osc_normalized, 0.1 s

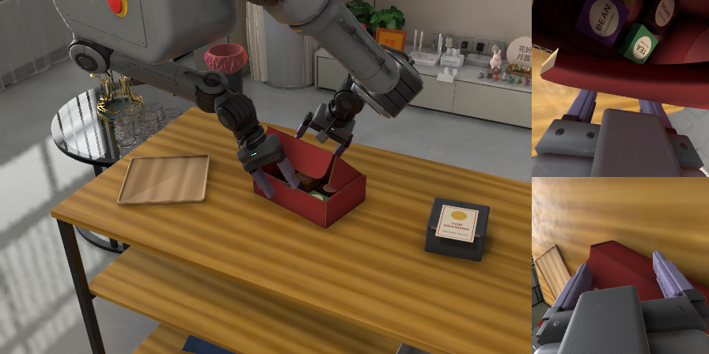R 463 18 97, 2 53 -85, 45 -76 -46, 94. L 291 -20 78, 17 -49 -86, 34 -79 51, 63. Base. Camera -628 -902 933, 59 60 -54, 69 -72 -4

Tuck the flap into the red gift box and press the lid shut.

[0.012, 0.004, 0.028, -0.009, 0.027, -0.039, -1.00, -0.064, 0.005, 0.028, -0.007, -0.022, -0.029, -0.34, 0.000, 0.000, 0.000]
